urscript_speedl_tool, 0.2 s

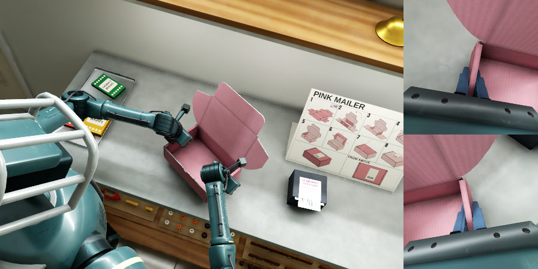R 178 1115 541, 37 87 33, 67 1 -75, 10. L 24 1114 712, 37 87 33, 66 0 -75, 10. Base. Camera 1186, 6 84 55, 100 -7 0

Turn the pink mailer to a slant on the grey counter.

speedl(in_tool([-0.040, -0.007, 0.074, -0.02, 0.03, -0.06]), a=5) # right
rq_move(234) # right
speedl(in_tool([-0.041, -0.002, 0.073, 0.00, 0.00, 0.00]), a=5) # left
rq_move(234) # left
set_base([0.000, 0.000, 0.00])
